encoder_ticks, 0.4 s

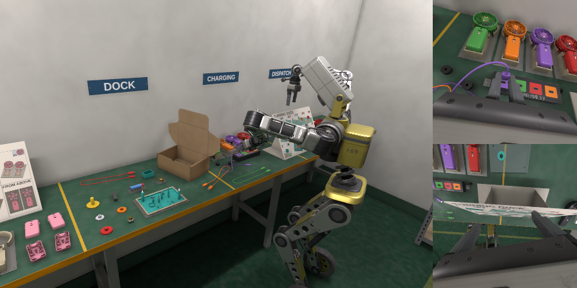R joints -14 130 29 97 -50 94 -156, 381 -342 1111, 0 0 -100, 0 -100 0, 110. L joints 104 22 -127 111 -150 52 105, 525 34 863, 73 -23 -64, -30 -95 0, 16. Torso joints 343. Base. Camera -134 1325 1507, 50 -77 -40, -83 -56 5
1893,3524,2379,3157,1475,3121,275,110,3233,2298,607,3307,336,2644,3245,16,343,0,0,2048

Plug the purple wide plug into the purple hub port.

1893,3524,2379,3157,1475,3121,275,110,3193,2292,606,3290,298,2650,3257,1,343,0,0,2048
